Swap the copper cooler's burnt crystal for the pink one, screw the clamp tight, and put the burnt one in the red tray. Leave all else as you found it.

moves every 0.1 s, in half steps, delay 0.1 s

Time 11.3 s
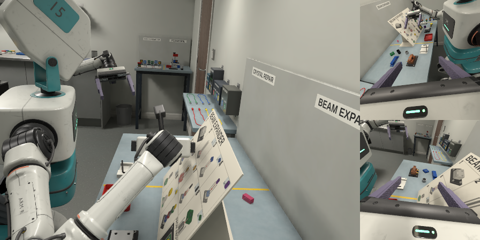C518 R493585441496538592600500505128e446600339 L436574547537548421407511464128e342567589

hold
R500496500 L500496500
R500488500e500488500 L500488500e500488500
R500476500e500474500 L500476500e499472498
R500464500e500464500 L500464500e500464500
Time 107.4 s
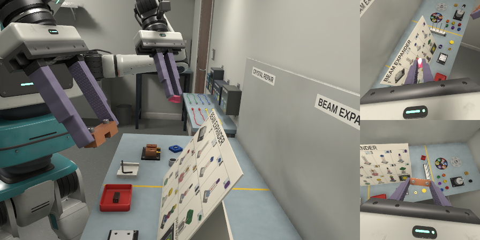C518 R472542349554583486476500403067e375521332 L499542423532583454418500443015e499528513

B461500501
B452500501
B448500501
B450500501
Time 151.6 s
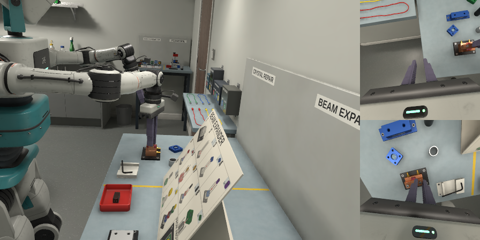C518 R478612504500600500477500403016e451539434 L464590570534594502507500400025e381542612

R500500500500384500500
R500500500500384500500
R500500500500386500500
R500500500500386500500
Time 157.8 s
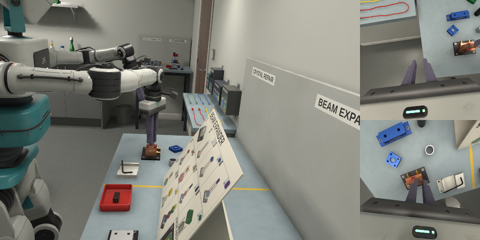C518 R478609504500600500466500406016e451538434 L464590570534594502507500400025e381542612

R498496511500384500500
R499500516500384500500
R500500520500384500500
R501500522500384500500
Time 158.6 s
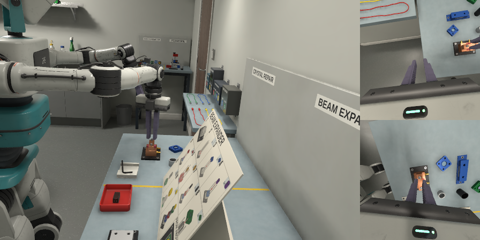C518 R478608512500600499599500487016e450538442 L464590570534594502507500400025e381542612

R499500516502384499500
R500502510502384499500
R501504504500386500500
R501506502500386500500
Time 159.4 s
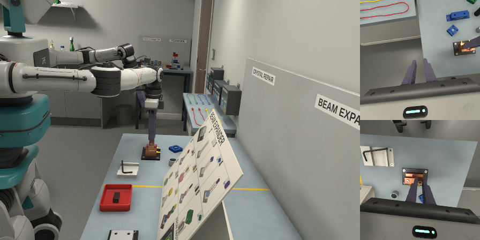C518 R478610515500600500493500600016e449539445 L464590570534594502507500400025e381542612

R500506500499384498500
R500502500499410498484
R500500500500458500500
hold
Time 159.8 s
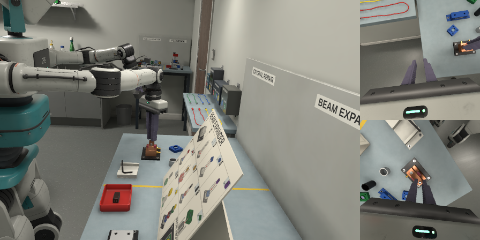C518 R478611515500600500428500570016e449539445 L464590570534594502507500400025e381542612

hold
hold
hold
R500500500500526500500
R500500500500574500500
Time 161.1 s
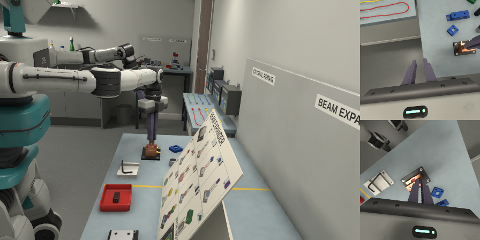C518 R478611515500600500570500571009e449539446 L464590570534594502507500400025e381542612

R500500500500616500500
R500500500500616500500
R500500500500614500500
R500500500500614500500
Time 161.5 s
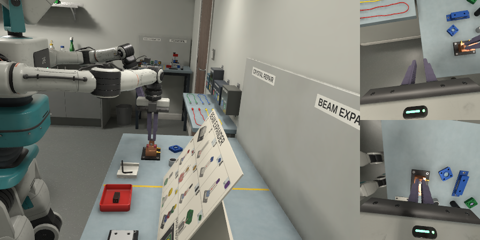C518 R478611515500600500599500490009e449539446 L464590570534594502507500400025e381542612

R500500500500616500500
R500500500500616500500
R500500500500616500500
R500500500500616500500
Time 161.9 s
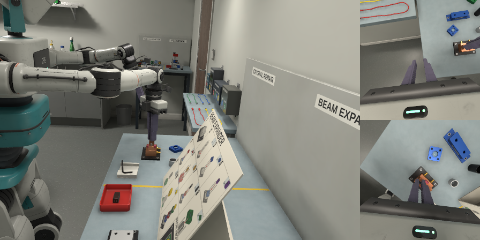C518 R478611515500600500556500417009e449540446 L464590570534594502507500400025e381542612

R500500500500616500500
R500500500500616500500
R500500500500616500500
R500500500500616500500
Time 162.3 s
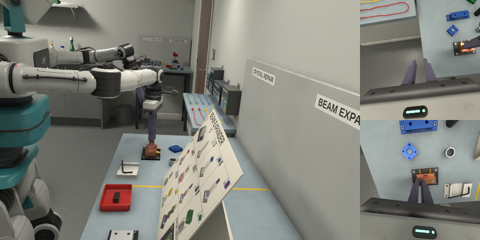C518 R478611515500600500470500404009e449540445 L464590570534594502507500400025e381542612

R500500500500616500500
R500500500500616500500
R500500500500588500500
R500500500500542500500
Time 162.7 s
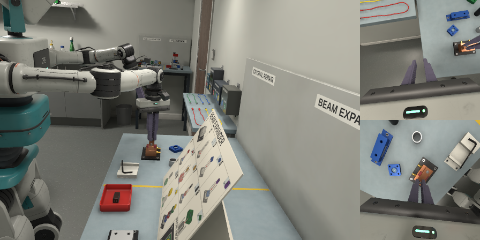C518 R478611514500600500407500463009e449540445 L464590570534594502507500400025e381542612

hold
hold
R500500500500500500510
R500500500500500500507
hold
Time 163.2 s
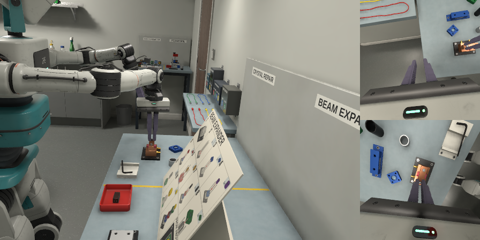C518 R478611514500600500402500481009e449540445 L464590570534594502507500400025e381542612

hold
hold
hold
R500500500500492500500
R500500500500450500500
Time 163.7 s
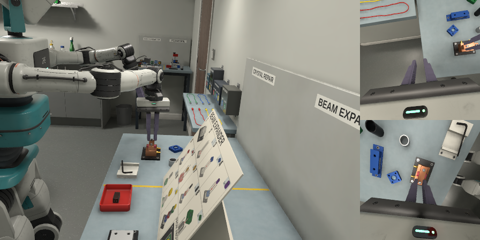C518 R478611515500600500402500481016e449540445 L464590570534594502507500400025e381542612

R500500500500406500500
R500500500500388500500
R500500500500386500500
R500500500500384500500
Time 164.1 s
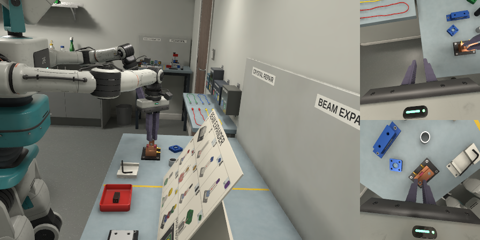C518 R478611514500600500429500429016e449540445 L464590570534594502507500400025e381542612

R500500500500384500500
R500500500500384500500
R500500500500384500500
R500500500502384499500
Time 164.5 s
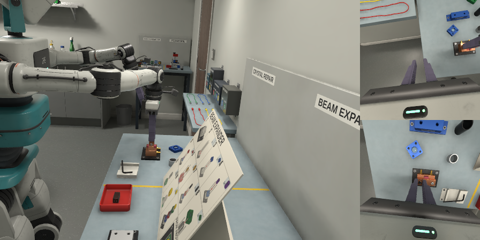C518 R478611514499600500510500401016e449540446 L464590570534594502507500400025e381542612

R500500500502384499500
R500500500500384500500
R500500500500384500500
R500500500500386500500
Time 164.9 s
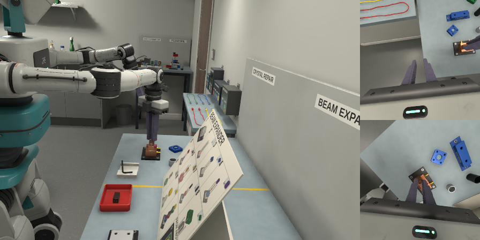C518 R478611514500600500584500445016e449540445 L464590570534594502507500400025e381542612

R500500500500386500500
R500500500500384500500
R501500502500384500500
R500500500500384500500
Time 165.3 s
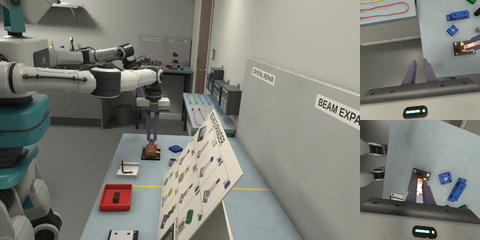C518 R478611514500600500595500530016e449540445 L464590570534594502507500400025e381542612

R500500500500384500500
R500500500500384500500
R500500500500384500500
R500500500500384500500
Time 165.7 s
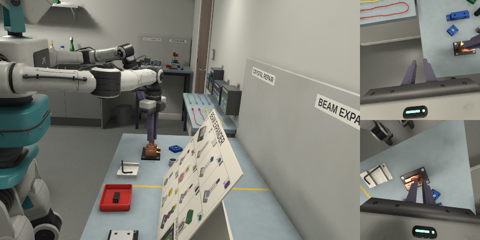C518 R478611515500600500537500593016e449539445 L464590570534594502507500400025e381542612

R500500500500384500500
R500500500500386500500
R500500500500394500484
R500500500500434500500
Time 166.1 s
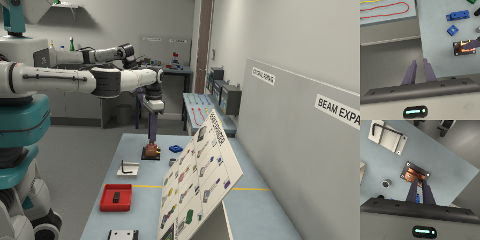C518 R478611515500600500451500587016e449539445 L464590570534594502507500400025e381542612

R500500500500476500500
hold
hold
hold
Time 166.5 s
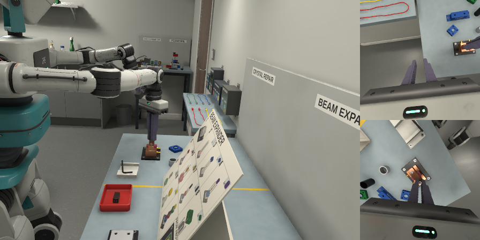C518 R478611515500600500427500569009e449539445 L464590570534594502507500400025e381542612

R500500500500508500500
R500500500500550500500
R500500500500594500500
R500500500500612500500
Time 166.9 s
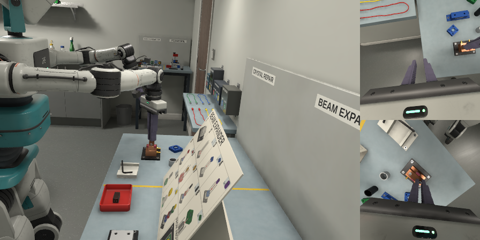C518 R478611515500600500448500586009e449539445 L464590570534594502507500400025e381542612

R500500500500614500500
R500500500500616500500
R500500500500616500500
R500500500500616500500
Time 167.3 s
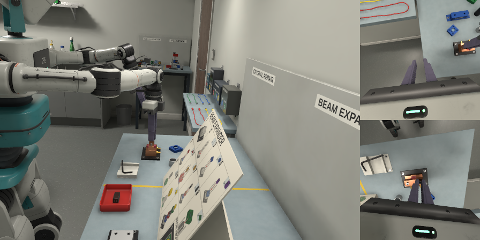C518 R478611515500600500533500594009e449539445 L464590570534594502507500400025e381542612

R500500500500616500500
R500500500500616500500
R500500500500616500500
R500500500500616500500
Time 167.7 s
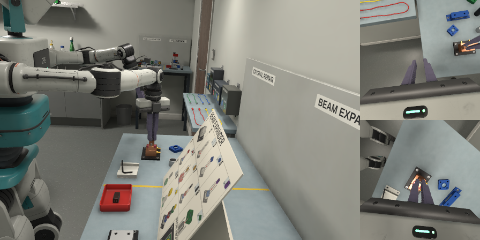C518 R478611515500600500594500534009e449539445 L464590570534594502507500400025e381542612

R500500500500616500500
R500500500500616500500
R500500500500614500500
R500500500500614500500
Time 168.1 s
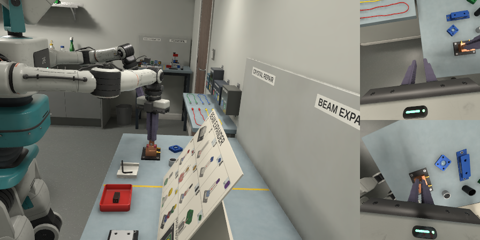C518 R478611515500600500586500448009e449540446 L464590570534594502507500400025e381542612

R500500500500616500500
R500500500500616500500
R500500500500616500500
R500500500500616500500
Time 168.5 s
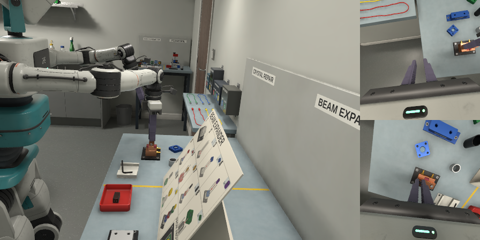C518 R478611515500600500515500401009e449540446 L464590570534594502507500400025e381542612

R500500500500616500500
R500500500500616500500
R500500500500616500500
R500500500500616500500
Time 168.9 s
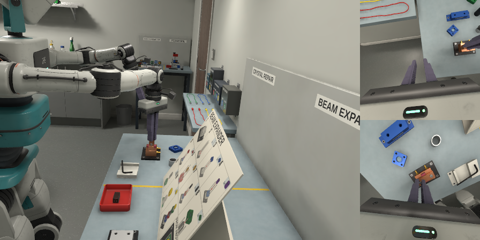C518 R478611515500600500432500426009e449540446 L464590570534594502507500400025e381542612

R500500500500608500500
R500500500500566500500
R500500500500522500500
hold
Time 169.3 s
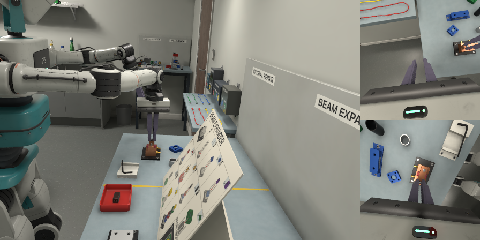C518 R478612515500600500402500480009e449540445 L464590570534594502507500400025e381542612

hold
R500500500500500500510
R500500500500500500507
hold
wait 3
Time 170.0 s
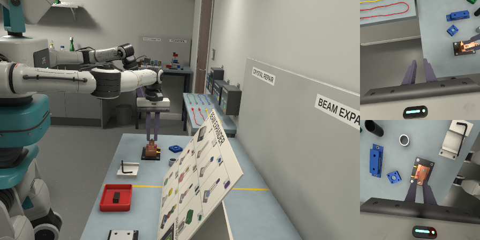C518 R478612515500600500402500481018e449540445 L464590570534594502507500400025e381542612

R500500500500474500500
R500500500500426500500
R500500500500394500500
R500500500502386499500
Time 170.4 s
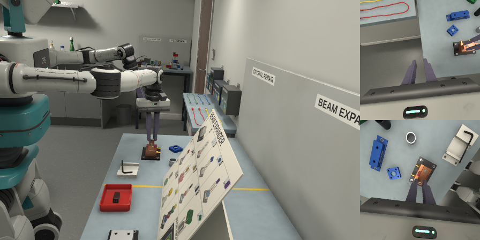C518 R478612515499600500410500456016e449540445 L464590570534594502507500400025e381542612

R500500500502384499500
R500500500500384500500
R500500500500384500500
R500500500500384500500
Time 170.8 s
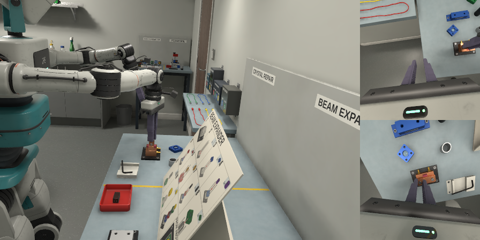C518 R478612515500600500477500403016e449540445 L464590570534594502507500400025e381542612

R500500500500384500500
R500500500500384500500
R500500500500384500500
R500500500502386499500
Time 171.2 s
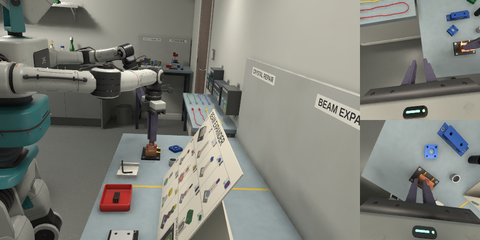C518 R478612515499600500561500421016e449540446 L464590570534594502507500400025e381542612

R500500500502386499500
R502500499500384500500
R500500500500384500500
R500500500500384500500
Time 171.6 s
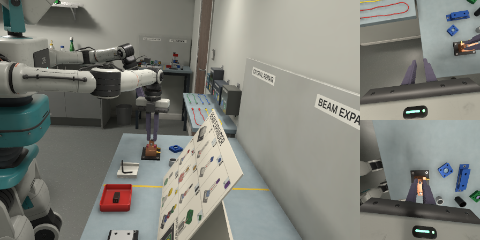C518 R478612514500600500600500497016e449540445 L464590570534594502507500400025e381542612

R500500500500384500500
R500500500500384500500
R500500500500384500500
R500500500500384500500
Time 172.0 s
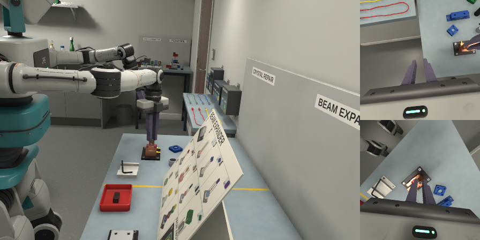C518 R478612515500600500565500576016e449540445 L464590570534594502507500400025e381542612

R500500500499386498500
R500500500499386498500
R500500500500384500500
R500500500500384500500
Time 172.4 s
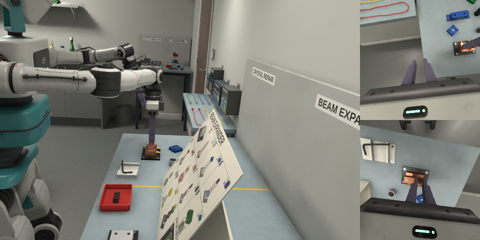C518 R478612515501600500483500598016e449539445 L464590570534594502507500400025e381542612

R500500500500410500484
R500500500500458500500
hold
hold
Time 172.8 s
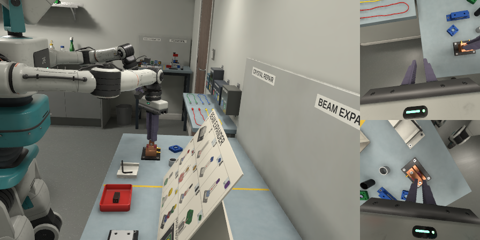C518 R478612515500600500428500569016e449539445 L464590570534594502507500400025e381542612

hold
hold
R500500500498526501500
R500500500498572501500
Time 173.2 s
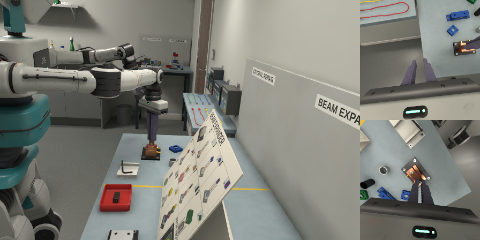C518 R478612515500600500428500569009e449539445 L464590570534594502507500400025e381542612

R500500500500604500500
R500500500500614500500
R500500500500616500500
R500500500500616500500
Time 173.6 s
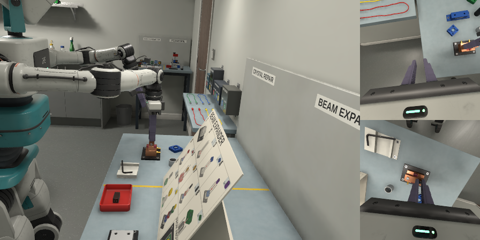C518 R478612515500600500489500599009e449539445 L464590570534594502507500400025e381542612

R500500500500616500500
R500500500500616500500
R500500500500616500500
R500500500500616500500
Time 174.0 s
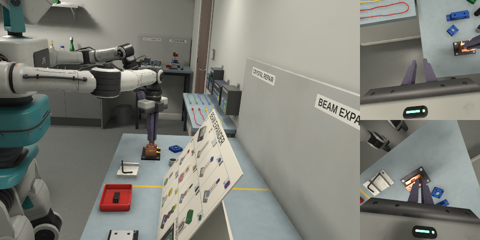C518 R478612515500600500570500571009e449540445 L464590570534594502507500400025e381542612

R500500500500616500500
R500500500500616500500
R500500500500616500500
R500500500500616500500
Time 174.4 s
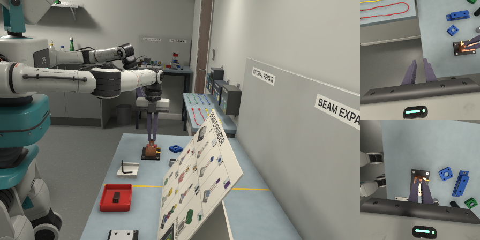C518 R478612515500600500600500490009e449540445 L464590570534594502507500400025e381542612

R500500500500616500500
R500500500500616500500
R500500500500614500500
R500500500500614500500
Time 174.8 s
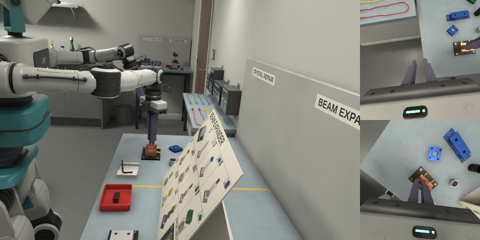C518 R478612515500600500555500417009e449540445 L464590570534594502507500400025e381542612

R500500500500616500500
R500500500500616500500
R500500500500616500500
R500500500500616500500
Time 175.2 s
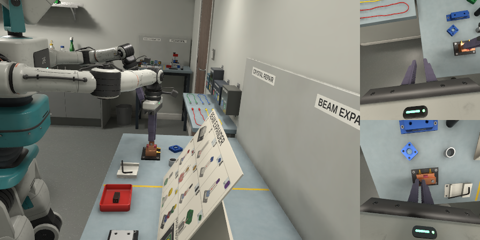C518 R478612515500600500471500404009e449540445 L464590570534594502507500400025e381542612

R500500500500616500500
R500500500500616500500
R500500500500590500500
R500500500500542500500
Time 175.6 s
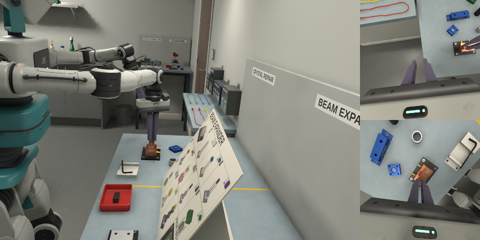C518 R478612515500600500407500463009e449540445 L464590570534594502507500400025e381542612

hold
hold
R500500500500500500510
R500500500500500500507
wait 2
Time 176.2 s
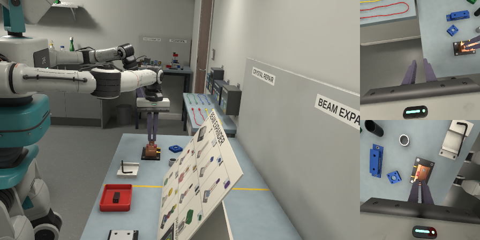C518 R478612515500600500402500481009e449540445 L464590570534594502507500400025e381542612

hold
hold
R500500500500492500500
R500500500500450500500
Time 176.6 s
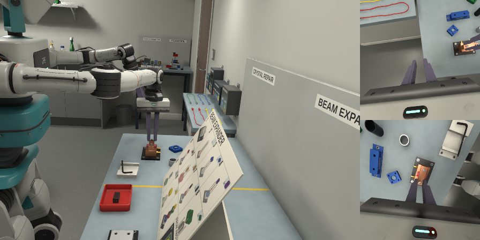C518 R478612515500600500402500481016e449540445 L464590570534594502507500400025e381542612

R500500500500408500500
R500500500500388500500
R500500500500384500500
R500500500500384500500
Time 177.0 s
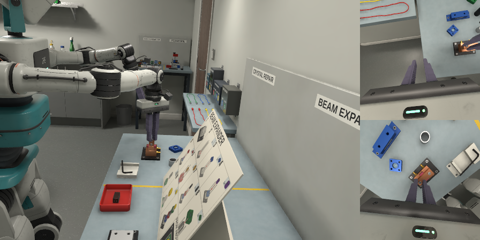C518 R478612515500600500429500429016e449540445 L464590570534594502507500400025e381542612

R500500500500384500500
R500500500500384500500
R500500500500384500500
R500500500500384500500
